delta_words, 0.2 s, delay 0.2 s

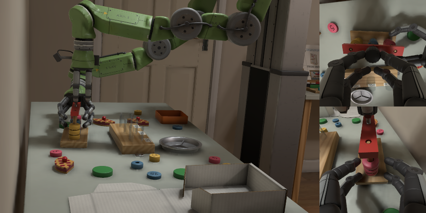R -259 369 1407, 10 53 -84, -99 0 -12, 47, tips 18 -32 147, 18 32 147, -18 32 147, -18 -32 147. L -227 275 1342, 0 100 0, -15 0 99, 25, tips 19 20 147, 18 -21 146, -18 -11 144, -18 10 144. Base. Camera 418, 1 21 98, 100 -7 0

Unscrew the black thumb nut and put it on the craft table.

R right 4 down 1 tipaway 1 open 1i500501500m500500501r500498501 L right 26 up 3 near 41 cw 4 close 14t500498499i500504499m500493502r500506502 B500500500
